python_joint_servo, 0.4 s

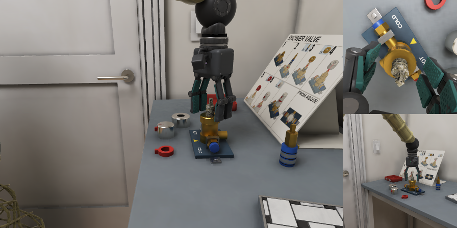R joints 150 9 -13 97 -1 -52 151, 742 -414 95, 0 1 -100, -25 97 1, 68. Torso joints 470. Base. Camera 429 -877 278, 39 86 -33, 91 -41 -1
arm.servo_j([2.621, 0.162, -0.225, 1.695, -0.025, -0.907, 2.627])
arm.gripper.move(0.068)
torso.move(0.470)
base.move(0.000, 0.000, 0.000)

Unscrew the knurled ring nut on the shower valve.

arm.servo_j([2.612, 0.159, -0.226, 1.707, -0.020, -0.879, 2.624])
